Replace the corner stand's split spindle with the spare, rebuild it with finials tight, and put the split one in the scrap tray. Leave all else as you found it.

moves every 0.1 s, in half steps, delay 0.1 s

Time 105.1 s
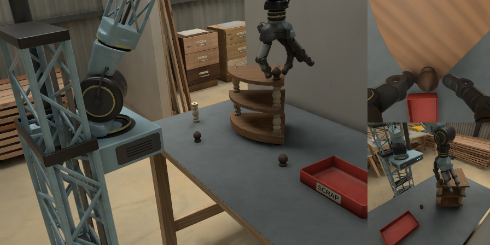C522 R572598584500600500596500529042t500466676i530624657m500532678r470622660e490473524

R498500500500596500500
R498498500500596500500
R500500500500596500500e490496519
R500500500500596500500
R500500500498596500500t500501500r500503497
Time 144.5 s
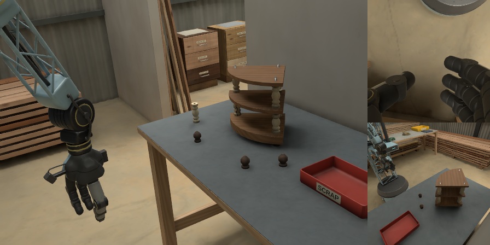C522 R423648471501600500440500580042t500466676i530531678m500531678r470531678e387479426

R552480559521496486500
R562476574520490480500
R564474580513486475500e497494534
R564474576509486473500
R560476574507484473500
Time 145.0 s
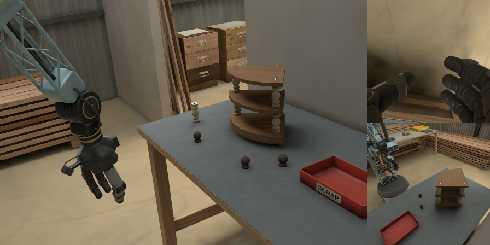C522 R436643485513598515436497576042t500466676i530531678m500531678r470531678e387479426

R557478571506484475500
R557478565506484477500
R552478561506484479500
R550480557508486481500
R546480556506486481500
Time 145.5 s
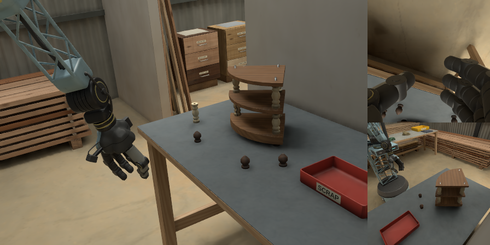C522 R450638501528594522427506568042t500466676i530531678m500531678r470531678e386477441

R548482553506486483500
R548480553504486483500
R549480551506488483500
R548480557506488483500e484504578
R553478563504486481500e489510571
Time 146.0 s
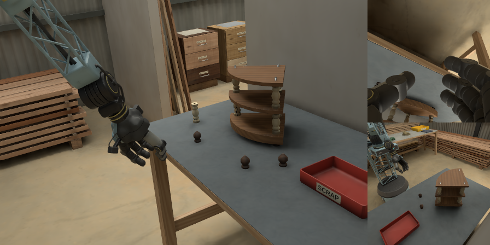C522 R462633515538588530420514559042t500466676i530532678m500531678r470531678e384477458

R557478563504486479500e495512565
R559478570506484477500e497516571
R568474579509484473500e500522574
R575474585513482471500e506532576
R577474585519482470500e510538577
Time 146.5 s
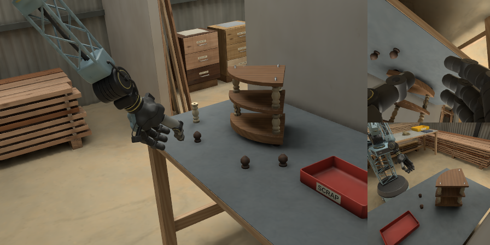C522 R476628531547579540417524550042t500466676i530532678m500531678r470531678e384481473

R575474585519480466500e511544585
R575474587516482460500
R573476589509482451500
R573476585500482442500
R566480580490484437500
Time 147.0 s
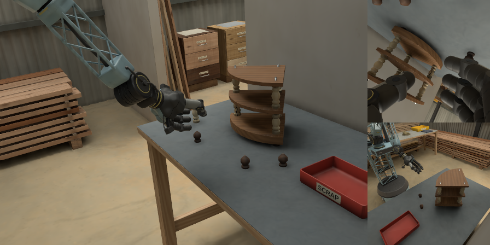C522 R495621553558558557419542540042t500466676i530532678m500531678r470531678e386492493

R560482572481488434500
R553482565475490430500
R550484559469492431500e468594616
R548488557467496431500e467602610
R548488555467498431500
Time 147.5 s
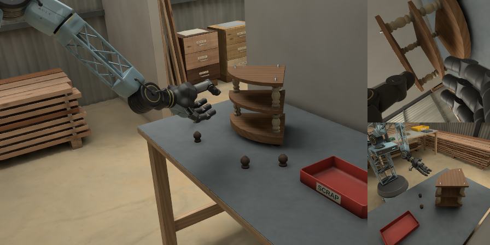C522 R511615572574530560449584521042t500466676i530532678m500532678r470531678e381512522

R548490557469502435500
R548488559476506438500e482624578
R548488557484508443500e503614552
R543492548506514463500e506600538
R536494537527516487500e505580528
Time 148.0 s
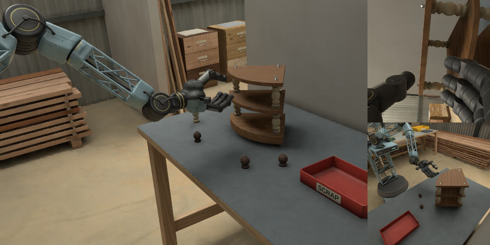C522 R525610589583499556505600494042t500466676i530532678m500532678r470531678e377539542

R520498522526512499500
R509500505514506501500
hold
hold
hold
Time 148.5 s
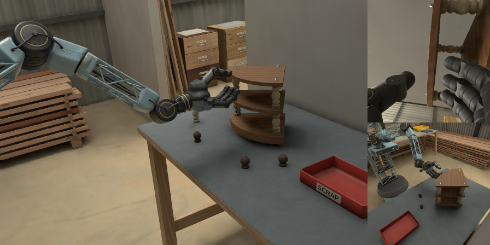C522 R529608594586487549511599507042t500466676i530532678m500532678r470531678e377549545

R502502498
hold
hold
R502500498
hold
hold
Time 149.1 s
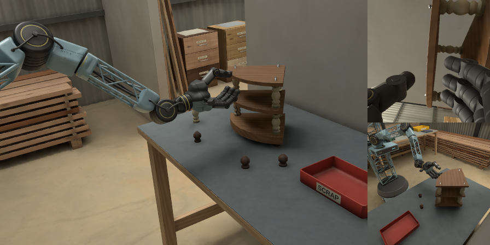C522 R530609593586487549511599507042t500466676i530532678m500532678r470531678e377550545

R500500500
hold
R507500505t500503500i500497500m500496500r500496500
R522500514500502500500t500502500i500499500m500499500r500498500
R536498520t500509498i500495499m500495499r500495499e514530501
R549498527t500502500i500498500m500498500r500498500e515550505
R553498531t500503499m500497499r500497499e522554500
